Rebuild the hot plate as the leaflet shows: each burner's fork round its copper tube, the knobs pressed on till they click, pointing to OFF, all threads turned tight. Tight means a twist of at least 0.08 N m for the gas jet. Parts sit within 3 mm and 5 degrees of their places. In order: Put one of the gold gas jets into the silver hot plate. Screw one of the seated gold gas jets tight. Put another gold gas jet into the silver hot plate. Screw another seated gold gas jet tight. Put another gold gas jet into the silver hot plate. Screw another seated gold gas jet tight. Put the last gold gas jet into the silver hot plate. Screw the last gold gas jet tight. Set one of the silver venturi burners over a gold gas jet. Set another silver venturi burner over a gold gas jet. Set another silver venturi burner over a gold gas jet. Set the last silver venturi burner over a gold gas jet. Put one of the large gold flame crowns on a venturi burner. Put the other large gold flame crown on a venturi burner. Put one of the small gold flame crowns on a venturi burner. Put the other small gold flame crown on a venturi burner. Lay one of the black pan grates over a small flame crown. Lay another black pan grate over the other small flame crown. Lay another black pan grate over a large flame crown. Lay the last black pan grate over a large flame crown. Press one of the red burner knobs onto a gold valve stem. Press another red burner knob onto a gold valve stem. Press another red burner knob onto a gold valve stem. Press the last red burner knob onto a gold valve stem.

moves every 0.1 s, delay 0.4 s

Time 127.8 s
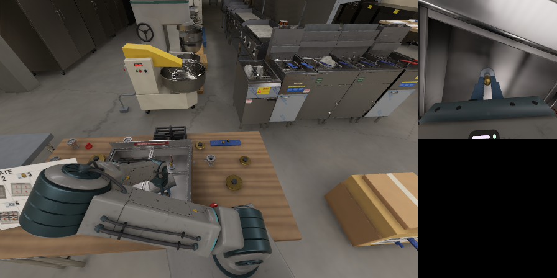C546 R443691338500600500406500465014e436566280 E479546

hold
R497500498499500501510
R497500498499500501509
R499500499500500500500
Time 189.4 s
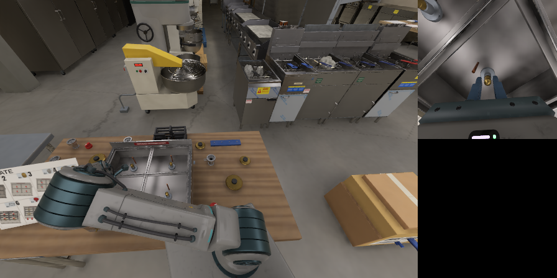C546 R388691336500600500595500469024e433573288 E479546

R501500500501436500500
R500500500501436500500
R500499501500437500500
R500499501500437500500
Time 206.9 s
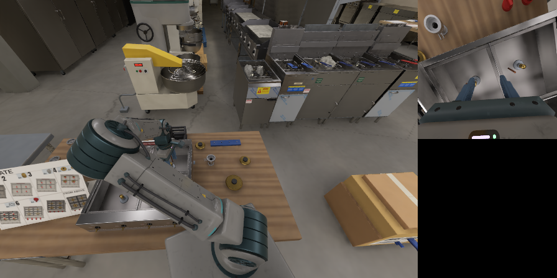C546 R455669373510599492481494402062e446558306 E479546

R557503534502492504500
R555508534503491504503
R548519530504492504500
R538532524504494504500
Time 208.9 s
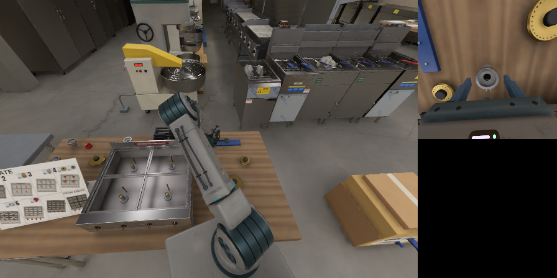C546 R500701400500600500510500400074e472574350 E479546

hold
R500499500500500500460
R500500500500500500460
R500500500500500500460
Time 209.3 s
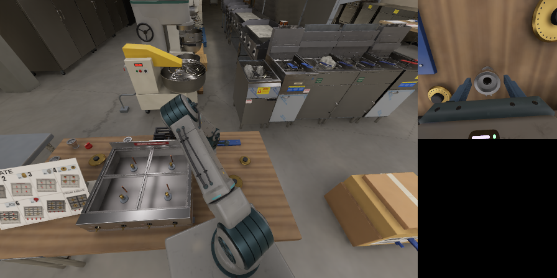C546 R500703400500600500510500401074e472576351 E479546

R500500500500500500490
R500500500500500500490
R500500500500500500490
hold
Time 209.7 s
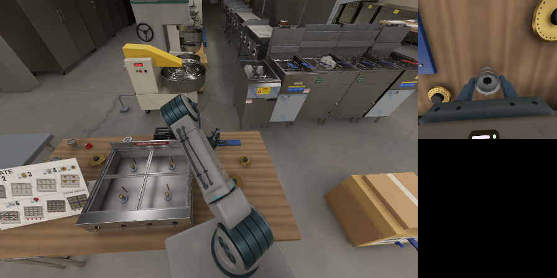C546 R500703400500600500510500401055e472576351 E479546

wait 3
R500478500500497500500
R500456500499493501500
R500437500499488501500
R500434498499484501500
R493435495499477501500e505460469
R485440490498470501500
R475453485497463502500
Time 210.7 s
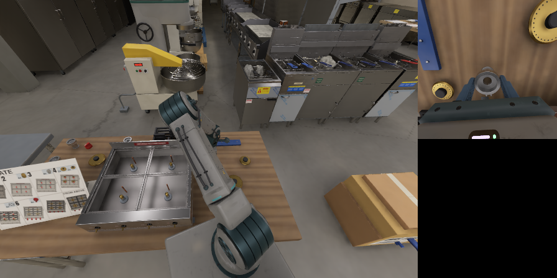C546 R500692400499600500516500401055e473566346 E479546

R469466481498459502500
R465477479498457503500
R463482478498457503500
R463486477498457503500
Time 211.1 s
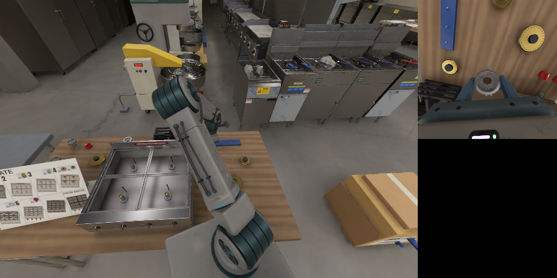C546 R496667397498600498549499413055e476550333 E479546

R463489477499457503500
R462491477499457503500
R462493477499457503500e498492486
R461494477499457504500e497494487
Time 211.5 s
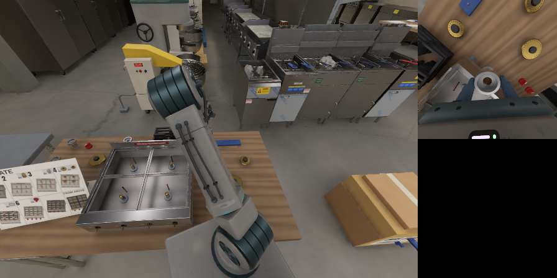C546 R482658389497600493589499455055e478543324 E479546

R461495476500458504500
R461496476500458504500
R461497477500457504500
R461498477500457504500
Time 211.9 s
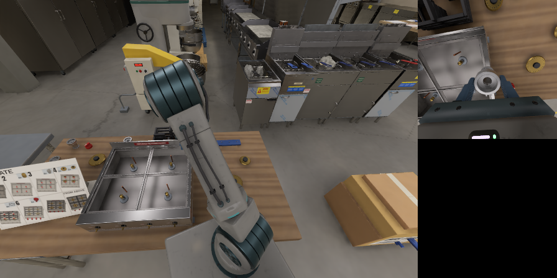C546 R467655380498600490599503514055e478539318 E479546

R461499477500458504500
R461499476500458504500
R461499477501457504500
R461500477501457504500
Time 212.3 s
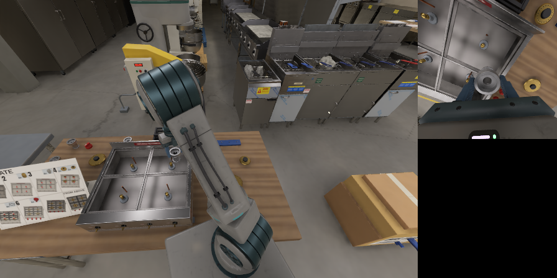C546 R451653371499599489573508568055e477538315 E479546

R461500477501458504500
R461500477501458503500
R461500478502458503500e486506496
R461501477502457503500e485507496
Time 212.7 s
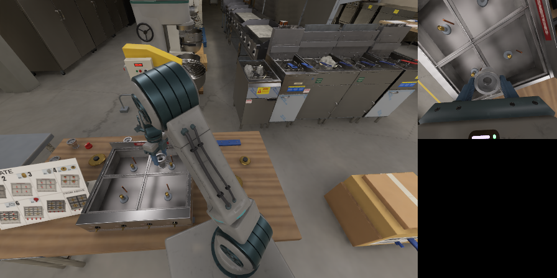C546 R435653362501599490522510597055e475538314 E479546

R461502477502457504500e486508498
R461502478502458504500
R462503478502458503500
R462505478502458503500
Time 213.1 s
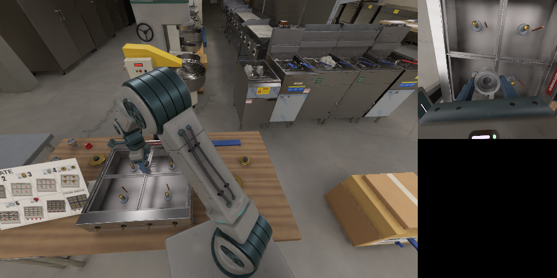C546 R419654353502600492464508593055e469541312 E479546

R462507478502458502500
R463512480503459503500
R467520482503461503500
R479535488503472502500
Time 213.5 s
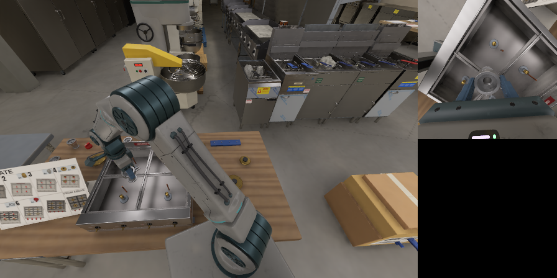C546 R403655344502600496417504556055e464545313 E479546

R491543495502484501500
R500532499
hold
R501500501
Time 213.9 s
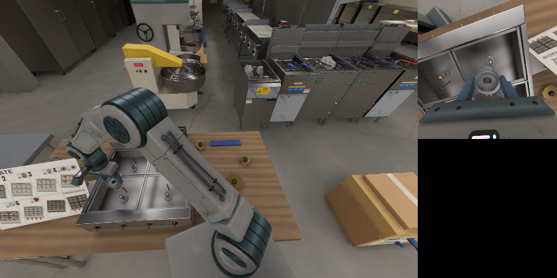C546 R389661337500600500400500503055e456553314 E479546

R501499500500500500500
hold
R500503500500499500500
R500508500500499500500
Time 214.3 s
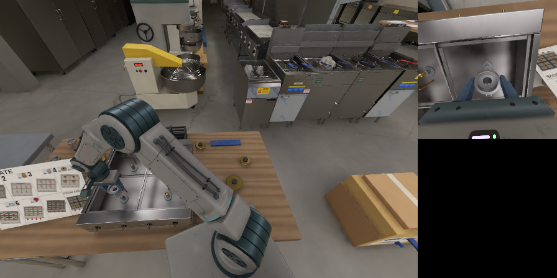C546 R388672336500600501400500495055e453557316 E479546

R500515500e492508499
R500517500500499500500
R500518499
R500518500
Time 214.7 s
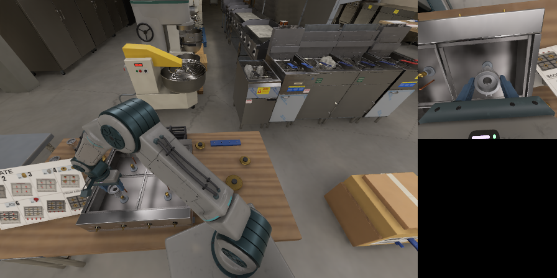C546 R388673336500600501400500494055e452558316 E479546

R500517500
R501514500
R500511500
R501510500
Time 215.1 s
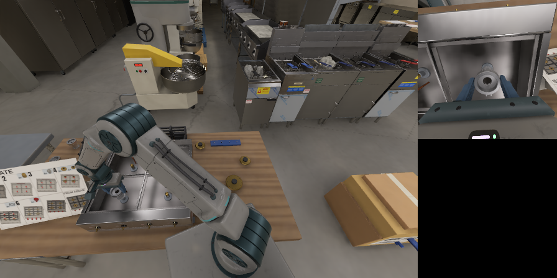C546 R388680336500600501400500493055e449561317 E479546

R500508500
hold
hold
R500503500500500500518
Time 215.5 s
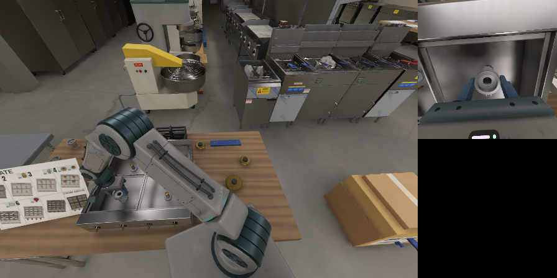C546 R388686336500600501400500493055e447565317 E479546

hold
hold
hold
R501498500
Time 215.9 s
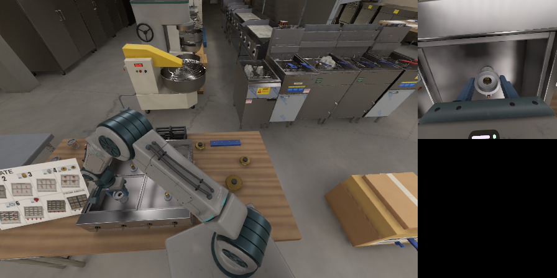C546 R388686336500600501400500493055e447565317 E479546

R500493500
R500485500
R500474500
R501467500
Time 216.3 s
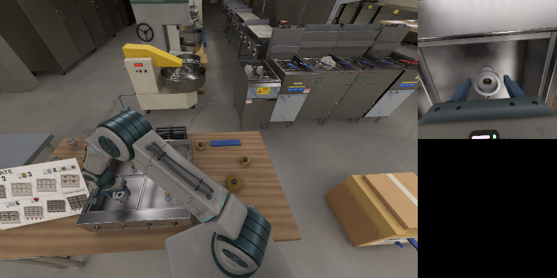C546 R388687336500600501400500493073e447565317 E479546

R500463499
R500464499
R500476500
hold
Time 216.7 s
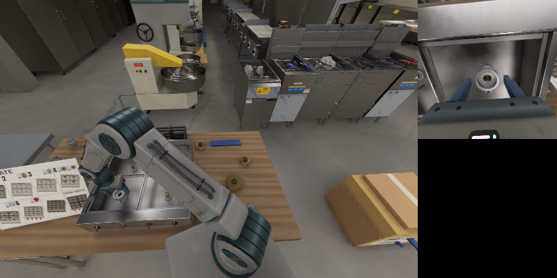C546 R388680336500600502400500493073e450560316 E479546

hold
R500500500
hold
B499500503
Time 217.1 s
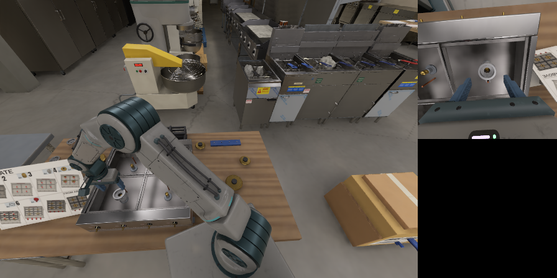C546 R388668336500600502400500493073e454555315 E479546

B496500510
B491500522
R500500498 B485500534
B480499543
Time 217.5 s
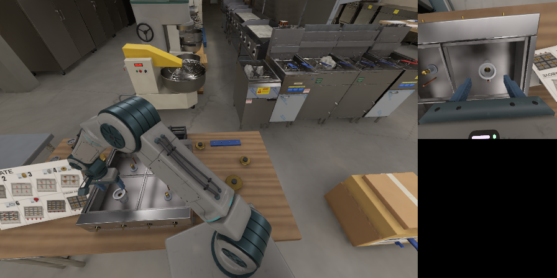C546 R388668336500600501400500493073e454555315 E479546

R500500498 B476499551
R500499499 B473499558
R500499499 B470499565
B467498573
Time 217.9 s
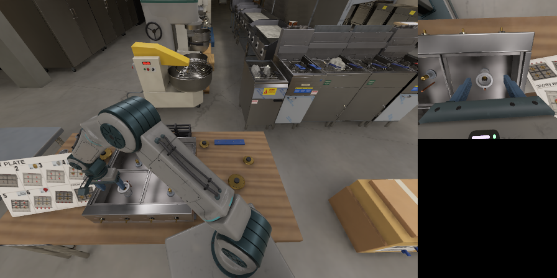C546 R388668336500600501400500493073e454555312 E479546

R500500499 B465498579
B465498583
B465498583
B465498583
